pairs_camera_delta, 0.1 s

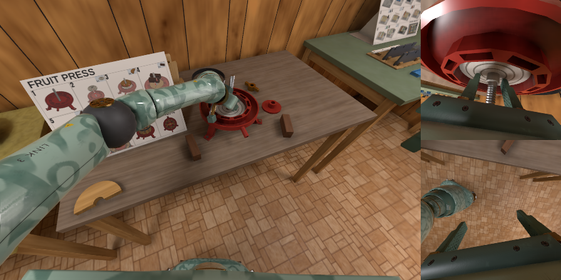R 375 -27 300, -1 60 80, 72 -55 42, 110. L 80 -145 692, 39 5 92, -78 -50 36, 46. Base. Camera 546, 0 -60 -80

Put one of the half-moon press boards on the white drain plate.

R: position x=+0 y=+0 z=+0 | L: position x=-4 y=-4 z=-13 | base forward=+0 left=+0 turn_left=+0.0
